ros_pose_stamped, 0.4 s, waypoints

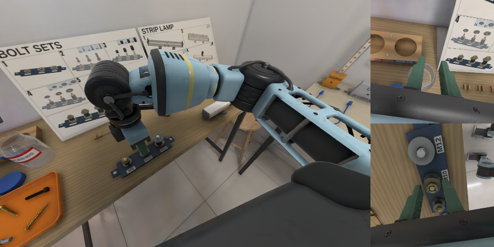R 464 31 848, 0 0 -100, -96 -29 0, 34. L 559 338 975, 74 12 -66, 17 -99 0, 25. Base. Head -20 48. Camera 226 -27 1180, 63 -23 -74, -34 -94 0
right_pose: {position: {x: 0.4636, y: 0.0314, z: 0.8485}, orientation: {x: 0.803, y: -0.596, z: -0.001, w: 0.001}}
right_gripper: {position: 0.0341}
left_pose: {position: {x: 0.5593, y: 0.3379, z: 0.9748}, orientation: {x: -0.908, y: -0.079, z: -0.409, w: 0.033}}
left_gripper: {position: 0.0250}
base: {forward: 0.0000, left: 0.0000, turn_left: 0.000}
head: {pan: -0.349, tilt: 0.839}

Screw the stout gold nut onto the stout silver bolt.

right_pose: {position: {x: 0.4691, y: 0.0270, z: 0.8724}, orientation: {x: 0.847, y: -0.531, z: -0.001, w: 0.001}}
left_pose: {position: {x: 0.5595, y: 0.3380, z: 0.9750}, orientation: {x: -0.908, y: -0.079, z: -0.409, w: 0.033}}
base: {forward: 0.0001, left: 0.0000, turn_left: 0.000}
